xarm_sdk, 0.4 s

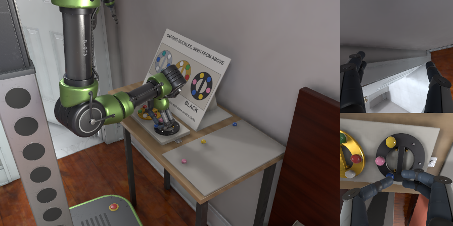R 321 -62 35, 1 1 -100, 29 -96 -1, 16, tips 0 -15 128, 12 18 130, -12 18 130. L 451 761 260, 42 63 -66, -16 -66 -73, 126, tips 0 75 145, 12 -74 147, -12 -74 147. Base. Camera -102 -991 749, 38 75 -54, 89 -45 -1
right.set_servo_cartesian([320.8, -62.0, 35.3, -179.7, -0.5, 17.0])
right.set_gripper_position(106)
right.move_thumb(0.0, -14.6, 127.9)
right.move_index(11.5, 18.0, 130.5)
right.move_middle(-11.5, 18.5, 130.5)
left.set_servo_cartesian([450.7, 761.3, 259.6, -132.1, -10.1, -24.6])
left.set_gripper_position(850)
left.move_thumb(0.0, 75.2, 145.4)
left.move_index(11.5, -74.1, 146.5)
left.move_middle(-11.5, -74.1, 146.5)
base.move(0.0, 0.0, 0.0)

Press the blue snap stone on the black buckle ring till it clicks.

right.set_servo_cartesian([345.4, -90.8, 53.1, -179.9, 0.1, 9.3])
right.set_gripper_position(219)
right.move_thumb(0.0, -27.7, 133.6)
right.move_index(11.5, 18.8, 130.5)
right.move_middle(-11.5, 19.5, 130.5)
left.set_servo_cartesian([451.9, 761.6, 259.2, -132.1, -10.0, -24.6])
base.move(0.1, 0.0, 0.0)
